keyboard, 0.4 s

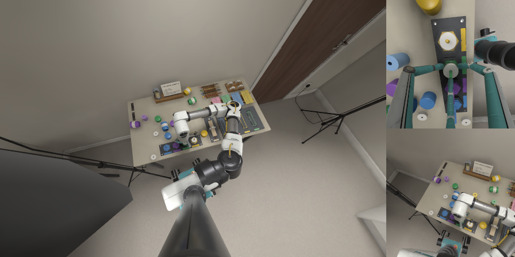R -67 975 262, 0 100 0, -34 0 -94, 41, tips 0 -27 199, 23 14 199, -23 13 199. Camera 1017, 0 93 36, 100 0 0

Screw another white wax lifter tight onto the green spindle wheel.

> d1 s1 q23 z4 thumb 0 -1 0 index 1 1 0 middle -1 1 0
